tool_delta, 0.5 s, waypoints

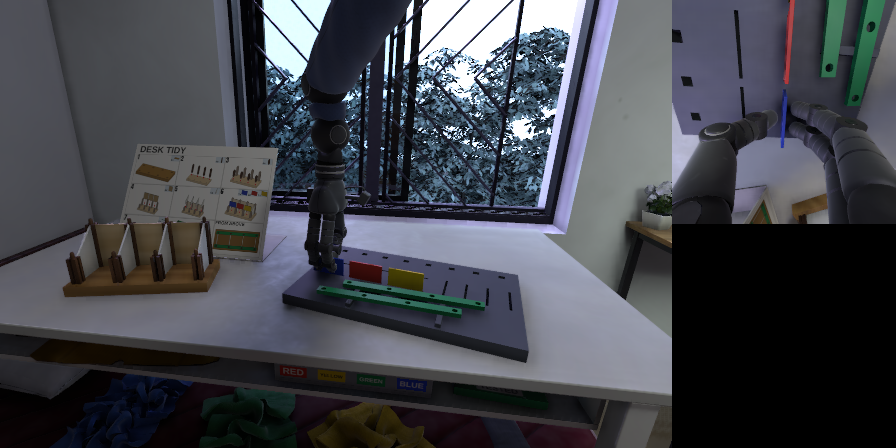R -12 312 707, -1 100 -4, -39 -4 -92, 15, tips 0 -20 177, 15 18 178, -15 18 178. Base. Camera 367, 0 31 95, 100 -1 0

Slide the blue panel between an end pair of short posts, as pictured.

R501500504500500500491t500506500i500495500m500495500 B500500500
